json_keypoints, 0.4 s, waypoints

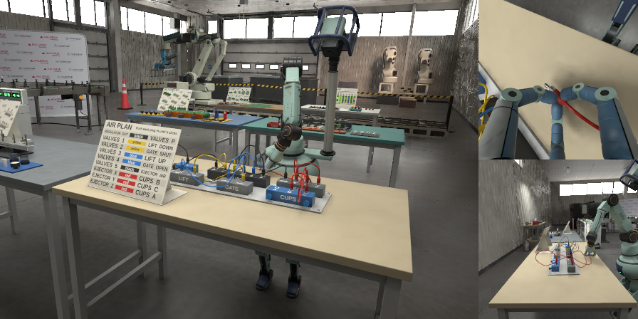R 313 -41 25, -4 -58 -82, 5 81 -58, 10, tips 0 -11 130, 13 5 133, -13 6 133. Base. Camera 1882 532 510, -88 -39 -25, -41 91 3
{"arm": {"points": [316.7, 28.0, 122.8, 311.7, -53.4, 33.5, 313.3, -28.8, 16.1], "thumb": [0.0, -10.8, 130.0], "index": [13.2, 4.8, 133.0], "middle": [-13.3, 5.5, 132.8]}, "base": [0.0, 0.0, 0.000]}

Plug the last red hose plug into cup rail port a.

{"arm": {"points": [318.9, 72.7, 194.9, 314.5, -0.9, 99.7, 315.6, 15.8, 88.8], "thumb": [0.0, -10.3, 130.1], "index": [3.2, 3.7, 126.9], "middle": [-4.6, 3.0, 127.6]}}
